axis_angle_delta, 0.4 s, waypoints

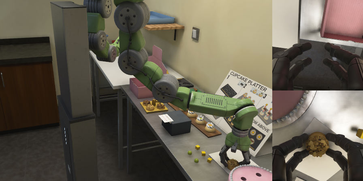R 408 -501 27, 0 0 -100, -54 84 0, 32, tips 19 -24 145, 18 24 146, -18 23 146, -18 -24 146. L 356 460 145, 0 0 -100, 0 -100 0, 24, tips 18 20 147, 18 -20 147, -18 -20 147, -18 20 146. Base. Camera -341 -1073 724, 41 82 -40, 90 -45 2

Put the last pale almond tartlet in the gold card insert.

right position: 0.1 0.6 5.6; gripper: 1.7; thumb: 0.0 0.7 -0.2; index: 0.0 -1.3 -0.4; middle: 0.0 -1.1 -0.3; ring: 0.0 1.3 -0.4
left position: 0.0 0.0 0.0; rotation: -0.75 -0.67 -0.02 0.1; gripper: 2.4; thumb: 0.0 0.0 0.0; index: 0.0 0.0 0.0; middle: 0.0 0.0 0.0; ring: 0.0 0.0 0.0
base: 0.0 0.0 0.0
